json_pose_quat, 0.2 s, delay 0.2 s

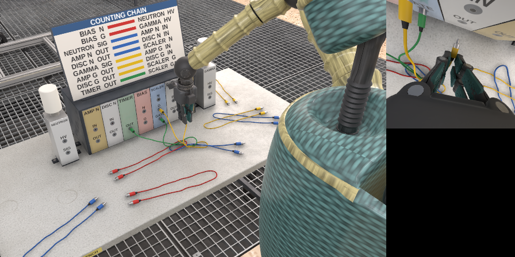R 793 -196 69, 7 -1 -100, -13 -99 0, 12. Camera -209 644 961, 61 -53 -59, -67 -74 -3
{"arm": {"position": [0.793, -0.196, 0.069], "rotation": [0.001, 0.997, -0.067, 0.034], "gripper": 0.012}}

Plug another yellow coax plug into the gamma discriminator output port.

{"arm": {"position": [0.818, -0.197, 0.068], "gripper": 0.007}}
